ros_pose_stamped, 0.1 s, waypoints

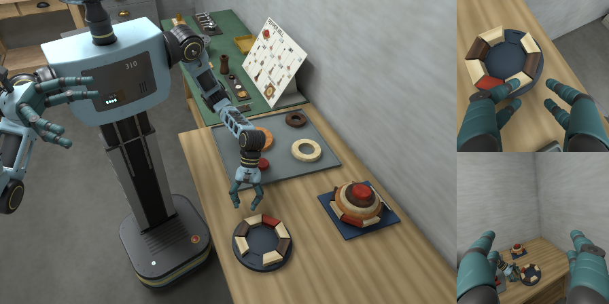R 397 -153 607, 65 76 -7, 75 -65 -11, 112, tips 19 -66 131, 19 66 131, -19 66 131, -19 -66 131. L 461 207 85, 40 -38 -83, -69 -73 0, 38, tips 19 27 131, 19 -27 131, -19 -27 131, -19 27 131. Base. Camera 957 -162 984, -59 36 -72, 54 84 -2
right_pose: {position: {x: 0.3971, y: -0.1530, z: 0.6072}, orientation: {x: -0.681, y: -0.269, z: -0.603, w: 0.319}}
right_gripper: {position: 0.1117}
right_thumb: {thumb_x: 0.0186, thumb_y: -0.0658, thumb_z: 0.1312}
right_index: {index_x: 0.0186, index_y: 0.0657, index_z: 0.1312}
right_middle: {middle_x: -0.0186, middle_y: 0.0657, middle_z: 0.1312}
right_ring: {ring_x: -0.0186, ring_y: -0.0657, ring_z: 0.1312}
left_pose: {position: {x: 0.4613, y: 0.2074, z: 0.0850}, orientation: {x: 0.890, y: -0.353, z: 0.267, w: 0.109}}
left_gripper: {position: 0.0379}
left_thumb: {thumb_x: 0.0186, thumb_y: 0.0270, thumb_z: 0.1312}
left_index: {index_x: 0.0186, index_y: -0.0271, index_z: 0.1310}
left_middle: {middle_x: -0.0186, middle_y: -0.0267, middle_z: 0.1309}
left_ring: {ring_x: -0.0186, ring_y: 0.0266, ring_z: 0.1307}
base: {forward: 0.0000, left: 0.0000, turn_left: 0.000}

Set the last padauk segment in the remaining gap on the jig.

right_pose: {position: {x: 0.3976, y: -0.1525, z: 0.6071}, orientation: {x: -0.681, y: -0.268, z: -0.603, w: 0.318}}
left_pose: {position: {x: 0.3585, y: 0.3040, z: 0.0788}, orientation: {x: 0.947, y: -0.182, z: 0.261, w: 0.053}}
left_gripper: {position: 0.0378}
left_thumb: {thumb_x: 0.0186, thumb_y: 0.0271, thumb_z: 0.1312}
left_index: {index_x: 0.0186, index_y: -0.0272, index_z: 0.1310}
left_ring: {ring_x: -0.0186, ring_y: 0.0269, ring_z: 0.1307}
base: {forward: 0.0000, left: 0.0001, turn_left: 0.000}
